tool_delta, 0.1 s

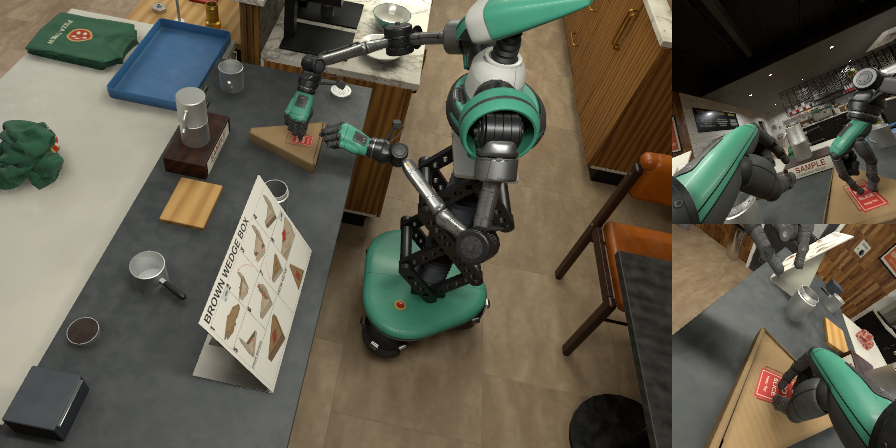R 8 1161 1322, 1 100 1, -34 1 -94, 2, tips 15 35 125, 16 59 125, 6 44 75, -10 40 66, -21 39 59. L 79 1047 1187, -71 59 38, 64 76 2, 5, tips 15 -32 124, 16 -61 126, 6 -44 74, -10 -40 66, -21 -39 60. Base. Camera 2096, 8 77 63, 99 -10 0

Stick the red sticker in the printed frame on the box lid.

R500500503500500500501t499499500i499501500m500500499r500499500l499500500 L499500502500500500501i500500500m500500500r500500500l500500500 B500500500
